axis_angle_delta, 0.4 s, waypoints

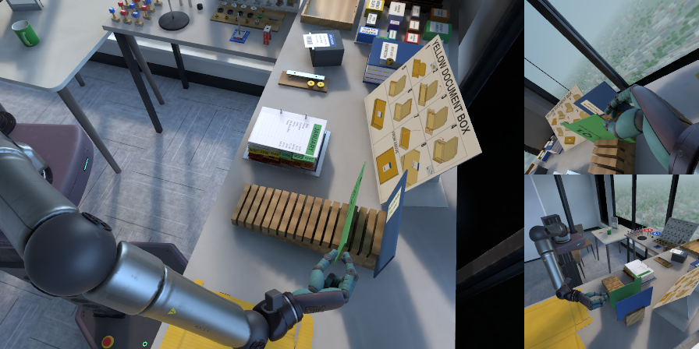R 726 -83 185, 35 93 -14, 94 -35 0, 8, tips 15 35 124, 23 58 125, 6 58 125, -10 40 66, -22 39 60. Base. Camera 589 -329 882, -4 54 -84, 100 5 -2

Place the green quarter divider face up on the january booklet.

position: 0.8 2.9 0.0; gripper: 0.9; thumb: 0.0 0.0 0.0; index: 0.1 0.1 0.1; middle: 0.0 0.0 0.0; ring: 0.0 0.0 0.0; little: 0.0 0.0 0.0
base: 0.0 0.0 0.0
